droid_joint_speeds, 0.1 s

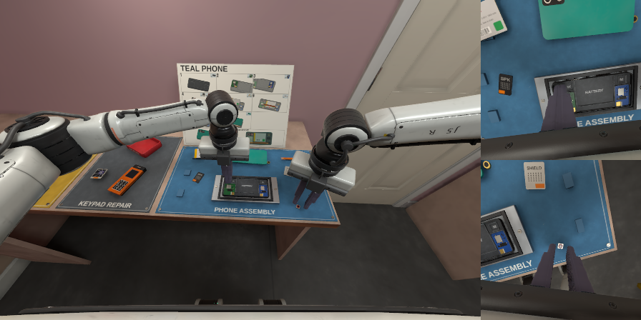R joints 112 44 -121 122 -85 68 -79, 372 -180 40, 0 0 -100, -47 -88 0, 21. L joints 81 19 -86 91 82 -91 69, 458 41 33, 1 0 -100, -5 -100 0, 0. Torso joints 347. Base. Head 0 48. Camera 146 0 472, 67 0 -74, 0 -100 0

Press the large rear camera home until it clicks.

[0.00, 0.00, 0.00, 0.00, 0.00, 0.00, 0.00, 0.84, 0.00, 0.00, 0.00, 0.00, 0.00, 0.00, 0.00, 1.00, 0.000, 0.000, 0.000, 0.00, 0.00, 0.00]
